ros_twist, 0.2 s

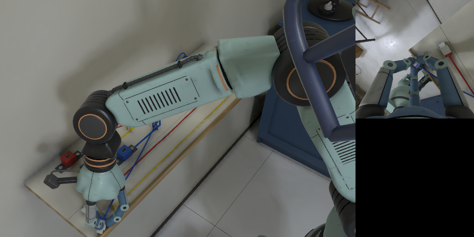R 412 314 38, -7 26 -96, 26 -93 -27, 8, tips 0 -8 145, 13 6 146, -14 6 146. Base. Camera 65 558 728, 39 -60 -70, -84 -55 0

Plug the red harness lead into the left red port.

twist: {linear: {x: -0.007, y: -0.046, z: -0.013}, angular: {x: 0.00, y: 0.00, z: 0.00}}
gripper: {position: 0.000}
thumb: {thumb_x: 0.000, thumb_y: 0.000, thumb_z: 0.000}
index: {index_x: 0.000, index_y: 0.000, index_z: 0.000}
middle: {middle_x: 0.000, middle_y: 0.000, middle_z: 0.000}
cmd_vel: {linear: {x: 0.000, y: 0.000}, angular: {z: 0.00}}
